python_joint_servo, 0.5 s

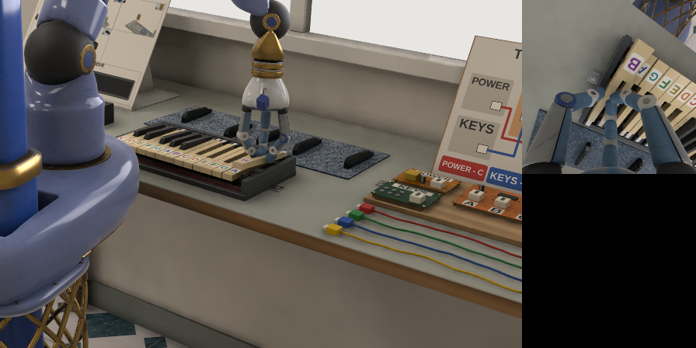R joints 1 36 -48 120 31 42 -143, 334 -264 62, -11 -4 -99, 25 96 -6, 5, tips 0 -15 146, 6 7 143, -5 7 143. Torso joints 516. Base. Camera -1140 -750 611, 89 29 -35, 33 -94 5
arm.servo_j([0.018, 0.627, -0.832, 2.088, 0.535, 0.730, -2.493])
arm.gripper.move(0.005)
arm.move_thumb(0.000, -0.015, 0.146)
arm.move_index(0.006, 0.007, 0.143)
arm.move_middle(-0.005, 0.007, 0.143)
torso.move(0.516)
base.move(0.000, 0.000, 0.000)

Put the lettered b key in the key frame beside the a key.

arm.servo_j([0.037, 0.651, -0.811, 2.077, 0.547, 0.724, -2.497])
arm.gripper.move(0.011)
arm.move_thumb(0.000, 0.007, 0.133)
arm.move_index(-0.014, -0.008, 0.127)
arm.move_middle(0.015, -0.009, 0.126)
